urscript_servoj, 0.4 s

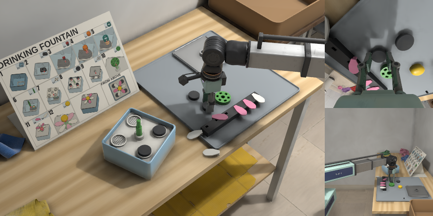R joints 51 88 139 139 0 -88 -21, 517 -572 30, 0 0 -100, -50 -87 0, 37. Torso joints 596. Base. Camera 1320 125 1109, -45 -52 -72, -76 65 0
servoj([0.8866, 1.5328, 0.139, 0.139, 0.0005, -1.5287, -0.3613])
rq_move(158)
set_torso([0.596])
set_base([0.000, 0.000, 0.0000])

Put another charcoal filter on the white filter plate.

servoj([0.8506, 1.6112, 0.158, 0.158, 0.0006, -1.6072, -0.3428])
rq_move(184)
